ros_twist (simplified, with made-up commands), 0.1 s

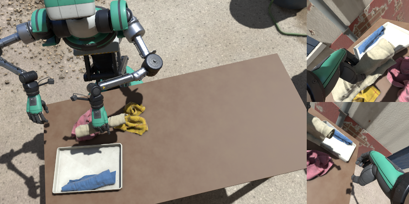R 503 -228 994, 14 0 -99, 99 1 14, 40, tips 15 19 124, 21 74 125, 4 74 125, -13 74 122, -28 77 109. L 586 56 974, 6 0 -100, -100 0 -6, 26, tips 19 -15 125, 20 -58 126, 3 -54 127, -12 -52 122, -28 -88 109. Base. Camera 1024 373 2154, -42 -3 -91, 7 99 -7

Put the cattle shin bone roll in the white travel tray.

right_twist: {linear: {x: 0.000, y: 0.000, z: 0.000}, angular: {x: 0.00, y: 0.00, z: 0.00}}
right_gripper: {position: 0.040}
right_thumb: {thumb_x: 0.000, thumb_y: 0.000, thumb_z: 0.000}
right_index: {index_x: 0.000, index_y: 0.000, index_z: 0.000}
right_middle: {middle_x: 0.000, middle_y: 0.000, middle_z: 0.000}
right_ring: {ring_x: 0.000, ring_y: 0.000, ring_z: 0.000}
right_little: {little_x: 0.000, little_y: 0.000, little_z: 0.000}
left_twist: {linear: {x: 0.000, y: 0.000, z: 0.000}, angular: {x: 0.00, y: 0.00, z: 0.00}}
left_gripper: {position: 0.011}
left_thumb: {thumb_x: 0.000, thumb_y: 0.000, thumb_z: 0.000}
left_index: {index_x: 0.000, index_y: 0.000, index_z: 0.000}
left_middle: {middle_x: 0.000, middle_y: 0.000, middle_z: 0.000}
left_ring: {ring_x: 0.000, ring_y: 0.000, ring_z: 0.000}
left_little: {little_x: 0.000, little_y: 0.000, little_z: 0.000}
cmd_vel: {linear: {x: 0.000, y: -0.027}, angular: {z: 0.00}}
